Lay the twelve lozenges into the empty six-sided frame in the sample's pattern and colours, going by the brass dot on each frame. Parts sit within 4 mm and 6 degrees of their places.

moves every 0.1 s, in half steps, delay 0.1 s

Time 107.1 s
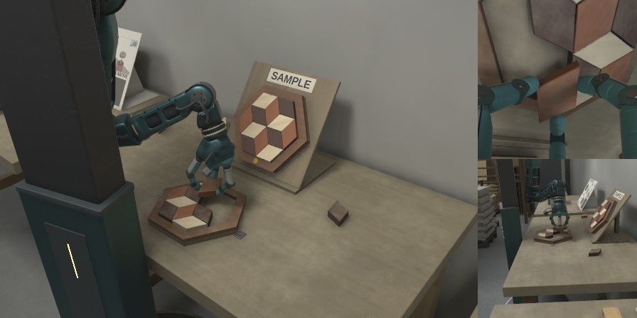C531 R472670505480597517428474564048t500468652i528516652m472516652e408628503

R504520498i492493497m508492497
R500528498i492493497m508492497
R498528500i492493497m508492497
R500522500i492493497m508492497
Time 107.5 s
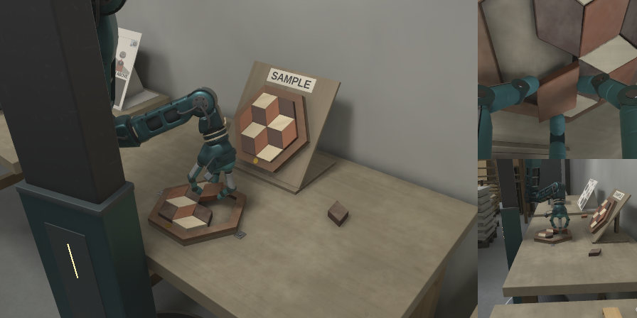C531 R473674505480597517428474564048t500468652i528516652m472516652e407628503

R500512500i492493497m508492497
Ri492493497m508492497
Ri492493497m508492497
Ri492493497m508491497
Rt500507498i494495498m506494498
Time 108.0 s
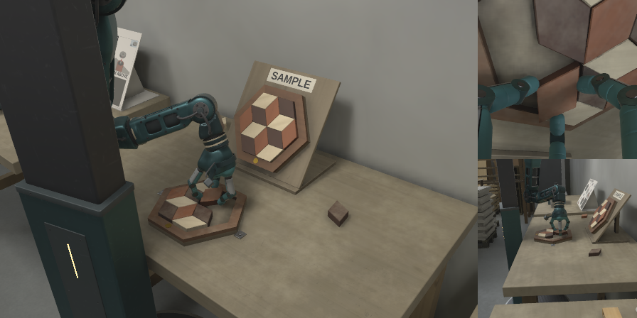C531 R473677505480597517428474564048t500468652i528516652m472516652e406628503

Rt500502499i498498499m502498499
Rt500499500i501500500m499500500
Rt500499500i501501500m499501500
Rt500499500i502501500m498501500
Rt500498500i502501500m498501500
Rt500497500i503502500m497502500
Ri503502500m498501500
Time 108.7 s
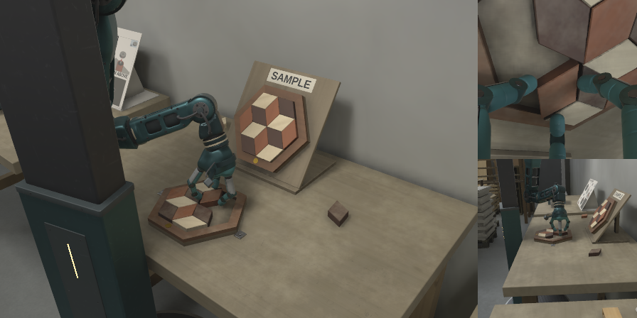C531 R473677505480597517428474564053t500465652i530517652m470517652e406628503

Ri503502500m498501500
hold
Ri501500500
R496500504i499500500m499501500
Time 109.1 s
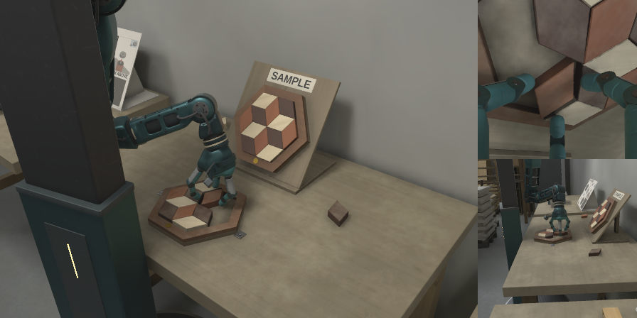C531 R473677505480597517428474564058t500463653i533519652m468519652e406628503

R492500508
R490500508
R492500506m501500500
hold
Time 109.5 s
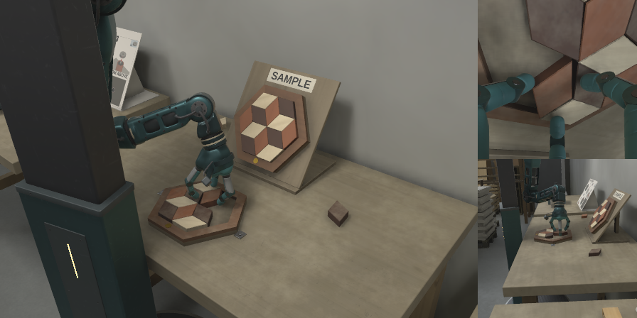C531 R471677506480597517428474564059t500463653i532519652m467519652e405627502

R500498502
R502488500
R504480498
R502476498
